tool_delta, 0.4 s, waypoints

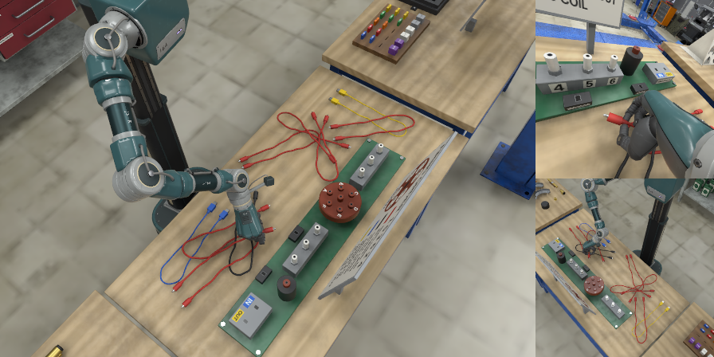R -82 1346 632, 24 97 8, 13 5 -99, 0, tips 18 36 106, 19 53 108, 6 44 65, -9 41 57, -21 40 53. Base. Camera 2181, -4 85 53, 100 5 0

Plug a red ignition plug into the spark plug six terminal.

R439505421494502485500t502514493i503487492m500501498r499502498l500500499 B499500500
